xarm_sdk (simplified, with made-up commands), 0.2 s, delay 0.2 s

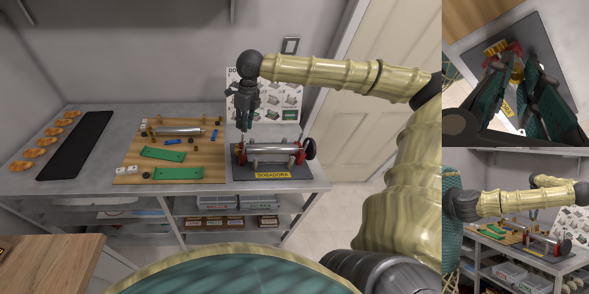R 631 -297 1054, 0 -1 -100, 46 -89 0, 16. Base. Head -19 45. Camera 127 -27 1498, 66 -23 -71, -32 -95 0
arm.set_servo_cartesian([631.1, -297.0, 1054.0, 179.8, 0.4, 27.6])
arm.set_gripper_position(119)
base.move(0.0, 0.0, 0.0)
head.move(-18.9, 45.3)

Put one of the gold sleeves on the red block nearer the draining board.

arm.set_servo_cartesian([631.0, -297.4, 1044.8, 179.7, 0.4, 27.6])
arm.set_gripper_position(66)
